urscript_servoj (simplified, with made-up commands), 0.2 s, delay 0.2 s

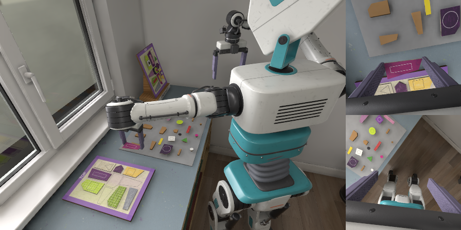R joints 117 6 -85 87 -63 98 -95, 370 40 1151, 0 0 -100, 0 -100 0, 128. L joints 52 99 -76 101 -89 65 -30, 305 560 851, 0 1 -100, -54 -84 -1, 96. Torso joints 390. Base. Camera -491 485 1590, 80 -14 -59, -21 -98 -4
right: servoj([2.0473, 0.1024, -1.4875, 1.5249, -1.0981, 1.7110, -1.6631])
right: rq_move(0)
left: servoj([0.9033, 1.7228, -1.3322, 1.7572, -1.5593, 1.1359, -0.5261])
left: rq_move(64)
set_torso([0.390])
set_base([0.000, 0.000, 0.0000])

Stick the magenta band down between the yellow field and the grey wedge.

right: servoj([2.0483, 0.1021, -1.4871, 1.5251, -1.0981, 1.7112, -1.6628])
left: servoj([0.8658, 1.9629, -1.4795, 1.9004, -1.4925, 0.9545, -0.6460])
left: rq_move(72)
set_base([0.000, 0.000, 0.0002])
